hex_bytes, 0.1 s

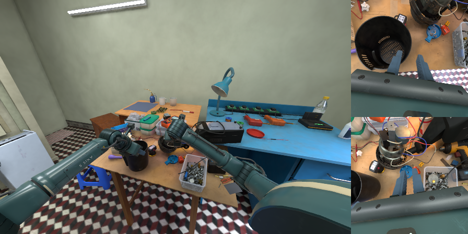R 14 375 510, 4 74 67, 100 -1 -5, 14. L -186 420 480, 27 80 54, 87 3 -49, 34. Camera 576, 0 42 91, 100 0 0

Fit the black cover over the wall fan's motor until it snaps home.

800801800800800800DE8802806893800800800AFE
